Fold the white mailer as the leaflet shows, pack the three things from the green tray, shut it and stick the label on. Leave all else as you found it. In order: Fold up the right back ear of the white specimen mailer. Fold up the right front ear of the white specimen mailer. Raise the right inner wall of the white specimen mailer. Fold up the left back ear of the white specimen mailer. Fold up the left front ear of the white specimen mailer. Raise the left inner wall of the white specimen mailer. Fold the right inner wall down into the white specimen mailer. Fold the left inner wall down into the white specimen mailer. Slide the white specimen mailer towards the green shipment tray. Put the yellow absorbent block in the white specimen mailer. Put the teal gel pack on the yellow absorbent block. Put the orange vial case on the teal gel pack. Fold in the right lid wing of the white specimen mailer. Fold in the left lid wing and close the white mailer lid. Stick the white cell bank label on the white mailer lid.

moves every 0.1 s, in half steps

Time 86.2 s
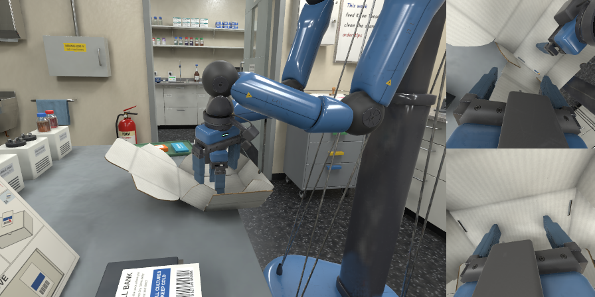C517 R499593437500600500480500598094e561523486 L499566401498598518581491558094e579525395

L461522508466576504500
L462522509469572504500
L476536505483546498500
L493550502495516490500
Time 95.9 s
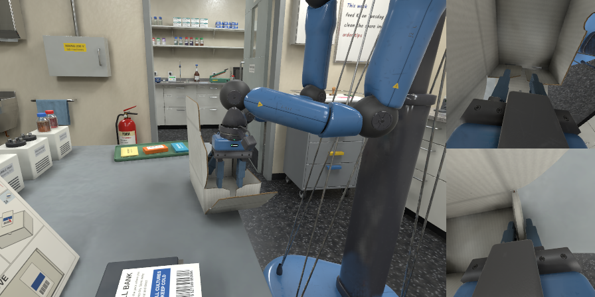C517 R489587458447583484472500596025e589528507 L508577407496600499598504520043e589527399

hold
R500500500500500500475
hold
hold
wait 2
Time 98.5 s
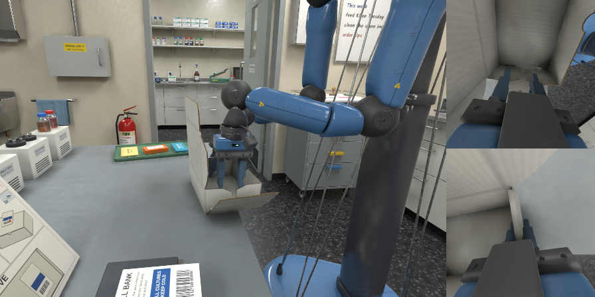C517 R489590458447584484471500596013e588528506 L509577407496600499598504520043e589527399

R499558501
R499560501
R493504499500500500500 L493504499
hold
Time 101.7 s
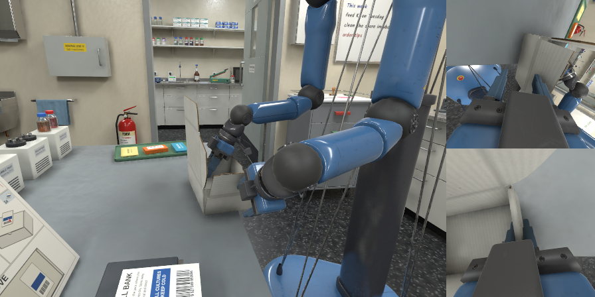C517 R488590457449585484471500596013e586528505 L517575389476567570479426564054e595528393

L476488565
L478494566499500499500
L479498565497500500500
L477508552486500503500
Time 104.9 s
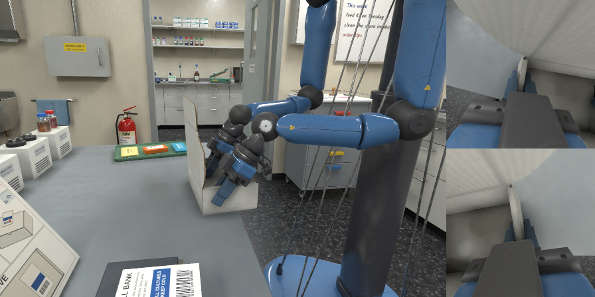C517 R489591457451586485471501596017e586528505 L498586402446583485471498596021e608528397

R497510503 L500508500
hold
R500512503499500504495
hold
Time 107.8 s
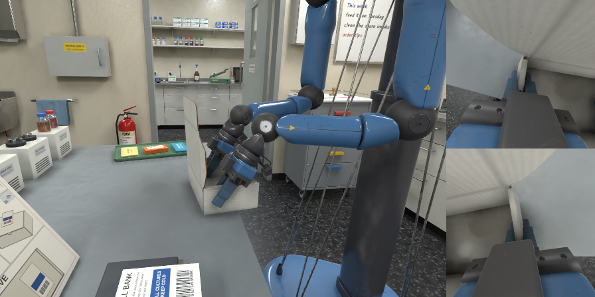C517 R488590457450585484471500596013e586528505 L499586402446583484471499596016e608528397

L499500504496500499492
L499498504
hold
hold
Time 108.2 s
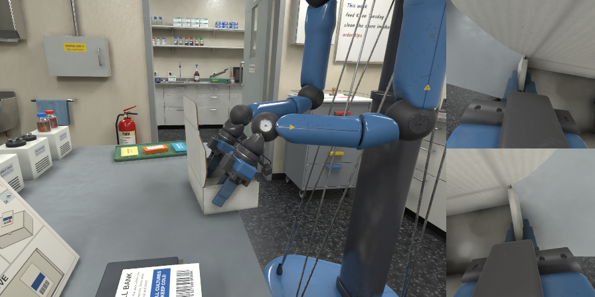C517 R488590457450585484471501596013e586528505 L499586402446583484471500596015e608528396

hold
L499504504499500499510
L499508504499500499507
L499512504
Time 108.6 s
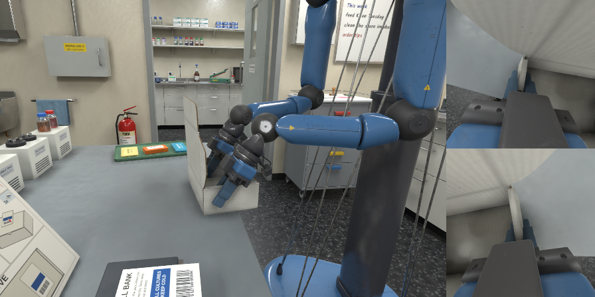C517 R488590457450585485471500596013e586528505 L499587402446583484471499596015e608528397

L499516504
hold
hold
hold
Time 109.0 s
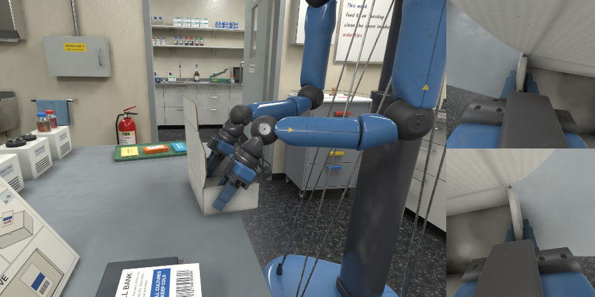C517 R488590457450585484471500596013e586528505 L499588402447583483471500596022e608528397

hold
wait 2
L497502500500500500490
L497502500500500500490
L499502499500500500490
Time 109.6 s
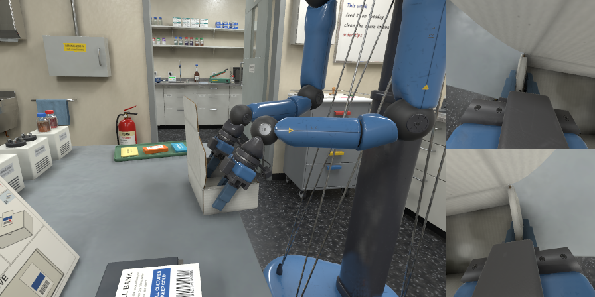C517 R488590457450585485471500596013e586528505 L499588402446583484471500596022e608528397

hold
hold
hold
hold
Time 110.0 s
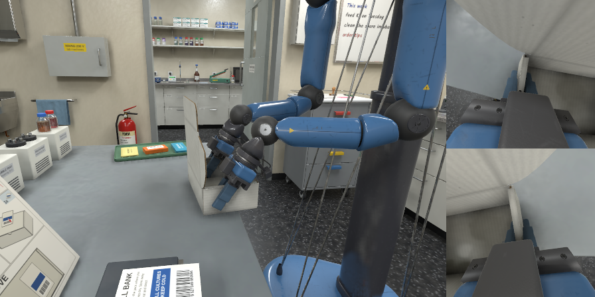C517 R488590457450585485471500596013e586528505 L499588402446583484471499596016e608528397

L499502501499500499492
L499500501499500499492
L499500501497500500492
hold
L497502503499500499492
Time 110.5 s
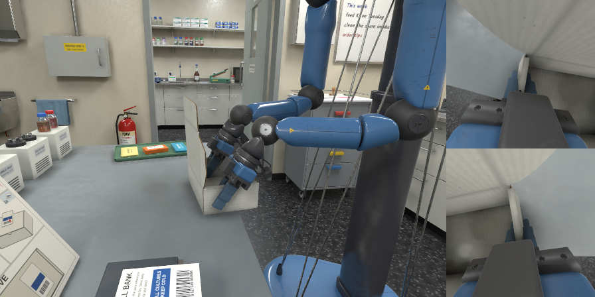C517 R488590457450585485471500596013e586528505 L499588402446583484471499596015e608528397

L497502503499500499493
L497500503497500500493
L497498506499500499494
L497500506500500500494
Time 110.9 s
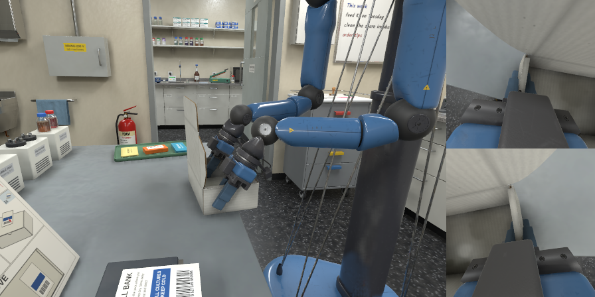C517 R488590457450585485471500596013e586528505 L499588402447583483471501596013e608528397

hold
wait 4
L497504506500500500506
L497510506
L497526506
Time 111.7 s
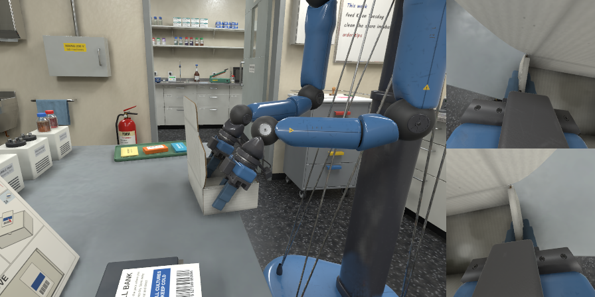C517 R488590457450585485471500596013e586528505 L499589402447583483471501596013e608528397

L497542506
L499544504500500500504
R494504500500500500500 L494502500500500500504
hold
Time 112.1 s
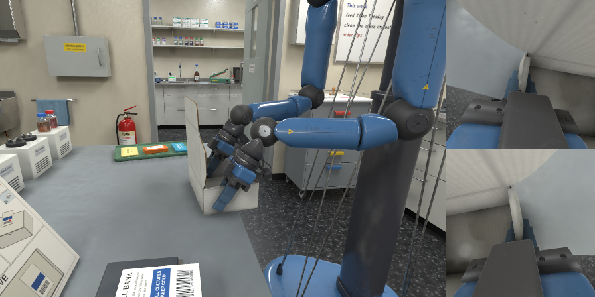C517 R488590457450585485471500596013e586528505 L499590402448584484471501596014e607528397

hold
R500504500500500500500
hold
L500502500499500501510
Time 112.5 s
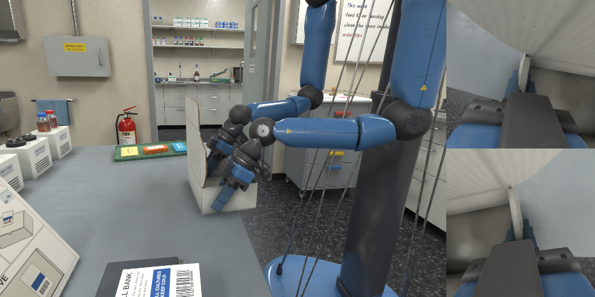C517 R488590458450585485471500596013e586528505 L498590402447583483471501596013e607528397

L499508501500500500504
L500522500
L500528500499500501500
L500534497
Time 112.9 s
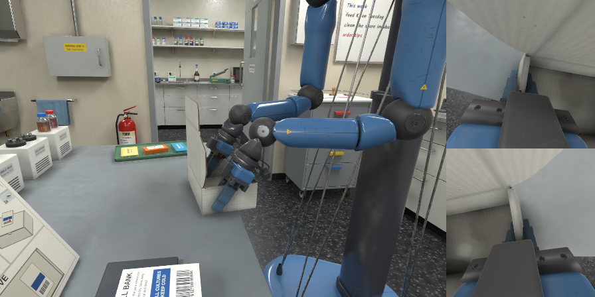C517 R488590458450585485472500596013e585528505 L498590402448584484471500596017e606528397

L500534497
hold
L498532496
R496502499500500500500 L496502499500500500500
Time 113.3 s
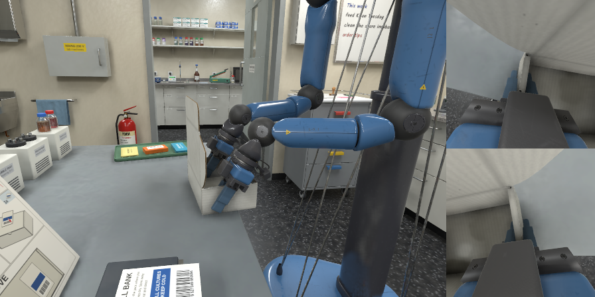C517 R488590458450586486472500596013e585528505 L499591402449585486472500596017e605528397

hold
hold
hold
hold
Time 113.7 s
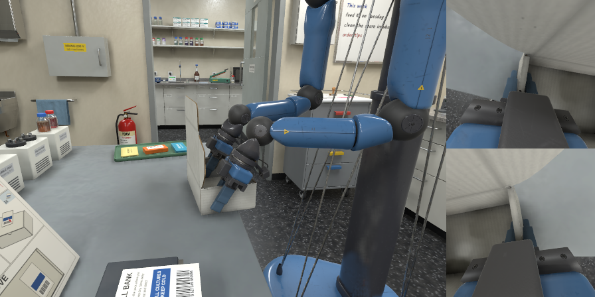C517 R487590458450586486472500596013e585528505 L498590403450586486472500596018e605528397

L499504499499500504492
hold
hold
hold
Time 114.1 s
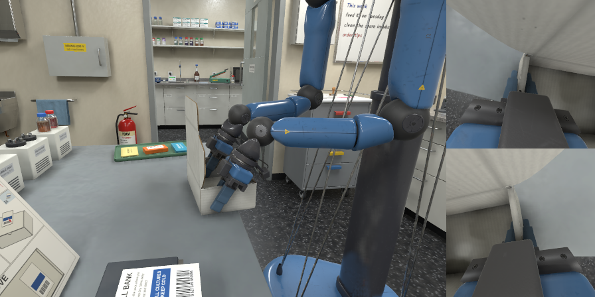C517 R488590458450586486472500596013e585528505 L498590402450585485472500596014e605528397

hold
hold
L499502501499500501496
R500498500500500500500 L499498501499502501504
R505494507500504500500 L496494507500506503500
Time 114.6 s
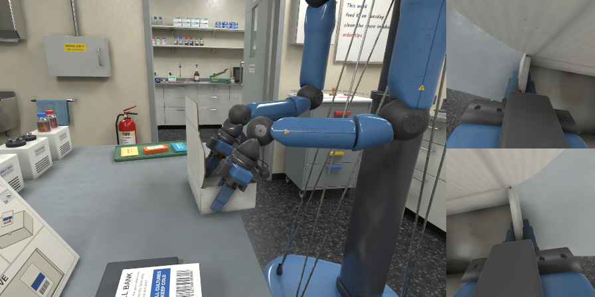C517 R488590458450586486473500596013e586528505 L498590402449585486472500596013e605528397

R512490514500510500500 L491490513500512503500
R519492520500514500500 L488492519499516501500
R521496522500516500500 L488494522499516501500
R515498516499512499500 L491498516501512501500
